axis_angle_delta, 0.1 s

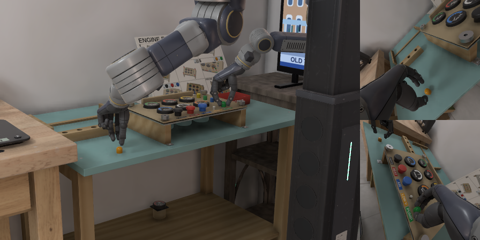R 386 -98 93, 0 0 -100, 77 64 0, 11, tips 15 33 124, 24 59 125, 6 59 125, -10 42 56, -22 42 51. L 378 316 45, 0 0 -100, -98 18 0, 30, tips 15 -24 125, 23 -70 126, 6 -69 125, -10 -40 66, -21 -39 59. Base. Camera -841 1024 500, 76 -58 -27, -61 -80 1

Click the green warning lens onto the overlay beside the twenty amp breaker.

right position: 0.0 0.0 -0.1; rotation: -0.37 0.89 0.26 0.1; gripper: 0.0; thumb: 0.1 0.8 -0.2; index: -0.1 -0.4 -0.2; middle: 0.0 -0.4 -0.2; ring: 0.0 0.0 0.0; little: 0.1 -0.1 0.1
left position: 0.0 0.0 -0.1; thumb: 0.0 0.0 0.0; index: 0.0 0.0 0.0; middle: 0.0 0.0 0.0; ring: 0.0 0.0 0.0; little: 0.0 0.0 0.0
